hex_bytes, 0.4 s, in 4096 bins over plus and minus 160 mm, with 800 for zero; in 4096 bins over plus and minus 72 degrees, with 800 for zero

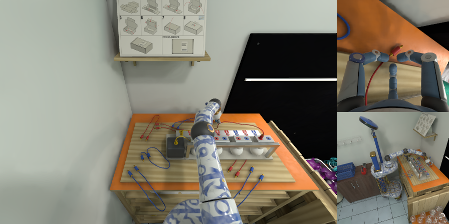R 355 711 756, 29 87 40, 96 -25 -15, 20, tips 0 -18 133, 16 9 133, -15 9 133. Base. Head 0 40. Camera 1604, 0 64 76, 100 0 0

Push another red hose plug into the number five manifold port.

7CB7C77F980080E805DB9800800800800800800800800800800800800800800
